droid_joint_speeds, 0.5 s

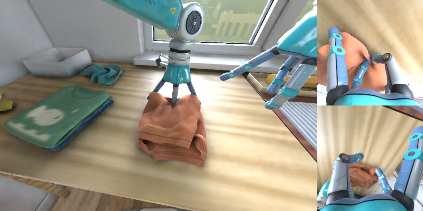R joints 62 61 -62 132 81 -91 -60, 335 -218 126, -1 0 -100, -79 62 1, 44, tips 0 -29 123, 96 0 108, 0 28 123, -92 0 112. L joints 88 0 -99 48 -74 71 53, 457 -51 11, -12 2 -99, 98 -14 -12, 0, tips 0 8 121, 84 0 118, 0 -5 118, -82 0 120. Torso joints 399. Base. Head 0 42. Camera 161 0 258, 74 0 -67, 0 -100 0

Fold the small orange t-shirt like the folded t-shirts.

[0.00, 0.00, 0.00, 0.00, 0.00, 0.00, 0.00, 0.66, 0.000, 0.000, 0.000, 0.000, 0.000, 0.000, 0.000, 0.000, 0.000, 0.000, 0.000, 0.000, 0.11, 0.14, 0.02, 0.29, -0.01, -0.02, 0.15, 1.00, 0.000, 0.000, 0.000, 0.000, 0.000, 0.000, 0.000, 0.000, 0.000, 0.000, 0.000, 0.000, 0.000, 0.000, 0.000, 0.000, 0.00, 0.00]
